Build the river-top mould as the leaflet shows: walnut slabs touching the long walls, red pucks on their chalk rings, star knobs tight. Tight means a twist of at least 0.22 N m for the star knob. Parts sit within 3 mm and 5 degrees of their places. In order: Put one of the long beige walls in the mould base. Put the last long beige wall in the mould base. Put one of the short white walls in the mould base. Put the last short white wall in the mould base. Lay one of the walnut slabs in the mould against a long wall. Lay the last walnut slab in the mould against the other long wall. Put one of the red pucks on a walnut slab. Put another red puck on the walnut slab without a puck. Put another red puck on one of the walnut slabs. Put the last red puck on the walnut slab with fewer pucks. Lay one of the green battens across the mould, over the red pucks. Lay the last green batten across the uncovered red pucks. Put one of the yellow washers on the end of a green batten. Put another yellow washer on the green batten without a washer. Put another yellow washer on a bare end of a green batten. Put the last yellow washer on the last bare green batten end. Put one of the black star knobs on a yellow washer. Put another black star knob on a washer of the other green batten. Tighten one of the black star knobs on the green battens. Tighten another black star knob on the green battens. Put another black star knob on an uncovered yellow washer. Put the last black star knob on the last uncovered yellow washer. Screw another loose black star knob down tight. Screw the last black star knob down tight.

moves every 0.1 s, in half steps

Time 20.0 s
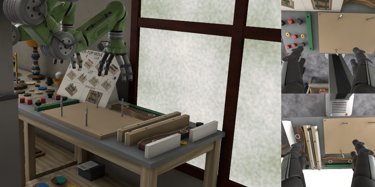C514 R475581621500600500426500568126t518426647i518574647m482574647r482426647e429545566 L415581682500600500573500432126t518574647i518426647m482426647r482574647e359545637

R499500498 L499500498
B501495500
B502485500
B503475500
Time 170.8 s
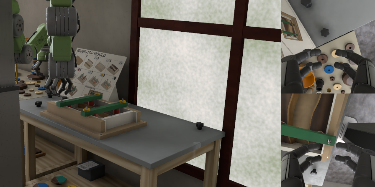C514 R410615659500600500454500411036t518474630i518526631m482525630r482474631e429567585 L368615765501600499406500466033t518525630i518476631m482477630r482524631e357573692

hold
hold
hold
hold
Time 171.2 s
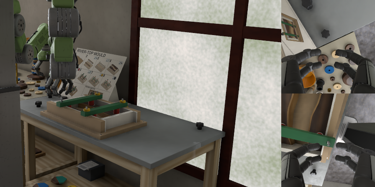C514 R411615659500600500454500411036t518474630i518526631m482525630r482474631e429567586 L369615765500600499406500466033t518525630i518476631m482477630r482524631e357573692

hold
hold
hold
R518500507501500502500
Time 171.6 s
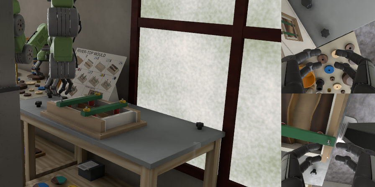C514 R410615659500600500454500411036t518474630i518526631m482525630r482474631e429567586 L369615765500600499406500466033t518525630i518476631m482477630r482524631e357573692

R536500524502500504500
R556498541504500505500
R573498554504502505500
R590498564504508505500
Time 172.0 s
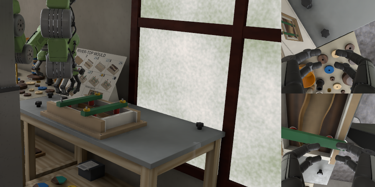C514 R421615667497600502453500412036t518474630i518526631m482525630r482474631e426567590 L369615765500600499406500466033t518525630i518476631m482477630r482524631e357573692

R599498571503514503500
R605498575502520499500
R606498577501524497500
R606498577501528497500
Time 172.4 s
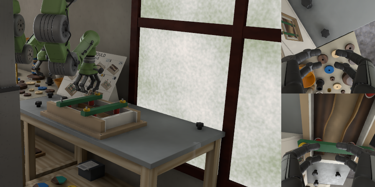C514 R442615682495600503442500418036t518474630i518526631m482525630r482474631e427567607 L369615765500600499406500466033t518525630i518476631m482477630r482524631e357573692

R606498577502528499500
R604498576502526499500
R604496576501526497500
R604496576501526497500
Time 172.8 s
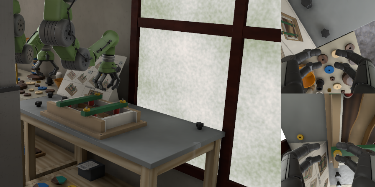C514 R463615698495600503428499430036t518474630i518526631m482525630r482474631e436565626 L369615765500600499406500466033t518525630i518476631m482477630r482524631e357573692

R603498574501526497500
R591510566502524499500
R576524557502520499500
R553548538501514497500
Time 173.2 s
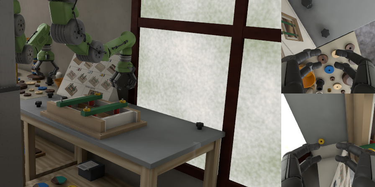C514 R482617712496600503418498443036t518474630i518526631m482525630r482474631e448558642 L369615765500600499406500466033t518525630i518476631m482477630r482524631e357573692

R534568525503510497500
R513586510
R502586504
R497572499
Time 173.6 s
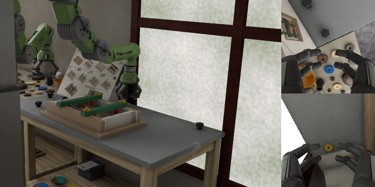C514 R487633715497600504415499447036t518474630i518526631m482525630r482474631e452558646 L369615765500600499406500466033t518525630i518476631m482477630r482524631e357573691

R497550499
R497526499
hold
hold
